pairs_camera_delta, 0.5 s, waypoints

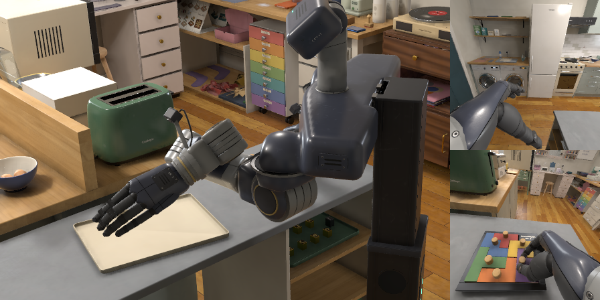R 179 24 2359, -40 90 18, -38 -34 86, 5, tips 16 33 125, 17 59 126, 6 45 63, -10 43 56, -22 42 51. L -196 118 1412, -60 61 51, 54 -16 83, 96, tips 15 12 123, 21 -106 124, 4 -106 125, -13 -107 122, -28 -104 102. Base. Camera 1038, -5 -91 -41

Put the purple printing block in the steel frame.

R: position x=-1 y=-24 z=-15 rotation rx=+0.0 ry=+2.3 rz=+1.0 grip=+14 thumb thumb_x=+0 thumb_y=-13 thumb_z=+0 index index_x=-1 index_y=+14 index_z=+0 middle middle_x=+0 middle_y=-1 middle_z=+4 ring ring_x=+0 ring_y=-2 ring_z=+3 little little_x=+0 little_y=-1 little_z=+3 | L: position x=+0 y=+0 z=+0 rotation rx=+0.1 ry=+0.0 rz=+0.0 | base forward=+0 left=+0 turn_left=+0.0
